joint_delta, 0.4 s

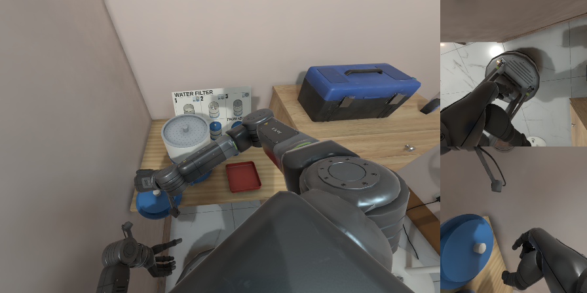R joints 60 33 -96 110 6 -58 24, 461 -46 155, 59 -27 -76, 41 91 0, 31, tips 16 15 124, 15 78 126, 6 44 74, -10 39 64, -21 39 57. L joints 0 12 -31 93 36 -91 114, 241 19 -18, -26 -83 -50, 12 -54 83, 96, tips 15 12 123, 21 -106 124, 4 -106 125, -13 -107 122, -28 -104 102. Torso joints 385. Base. Head -39 50. Camera 51 -49 734, 50 -41 -76, -63 -77 0

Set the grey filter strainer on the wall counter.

R610589539648644421468501t500499500i500500500m500500500r500501501l500500502 L500500500501500500501500 B500500500
